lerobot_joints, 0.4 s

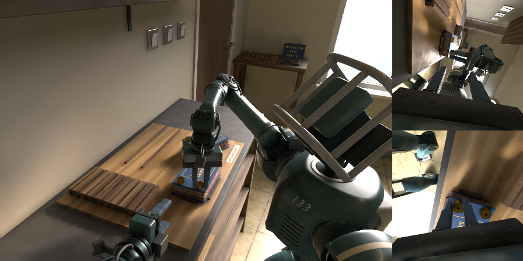R joints 130 46 -103 123 -58 88 -19, 329 -148 78, 1 2 -100, 100 6 1, 22. L joints 92 42 -86 87 -11 71 9, 433 39 138, -41 -90 -17, -7 -16 99, 50. Torso joints 220. Base. Camera 419 540 625, -9 -88 -47, -100 8 4
{"right_j1.pos": 130.3, "right_j2.pos": 45.5, "right_j3.pos": -103.3, "right_j4.pos": 123.2, "right_j5.pos": -58.0, "right_j6.pos": 87.7, "right_j7.pos": -19.2, "right_grip.pos": 20, "left_j1.pos": 92.2, "left_j2.pos": 42.1, "left_j3.pos": -86.4, "left_j4.pos": 87.2, "left_j5.pos": -11.0, "left_j6.pos": 70.7, "left_j7.pos": 9.2, "left_grip.pos": 46, "t1.pos": 220.1, "forward.pos": 0.0, "left.pos": 0.0, "turn_left.pos": 0.0}

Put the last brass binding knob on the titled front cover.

{"right_j1.pos": 134.6, "right_j2.pos": 45.0, "right_j3.pos": -108.5, "right_j4.pos": 123.4, "right_j5.pos": -56.5, "right_j6.pos": 86.1, "right_j7.pos": 10.4, "right_grip.pos": 15, "left_j1.pos": 92.3, "left_j2.pos": 42.1, "left_j3.pos": -86.4, "left_j4.pos": 87.4, "left_j5.pos": -11.0, "left_j6.pos": 70.5, "left_j7.pos": 9.2, "left_grip.pos": 46, "t1.pos": 220.8, "forward.pos": 0.0, "left.pos": -0.2, "turn_left.pos": 0.0}
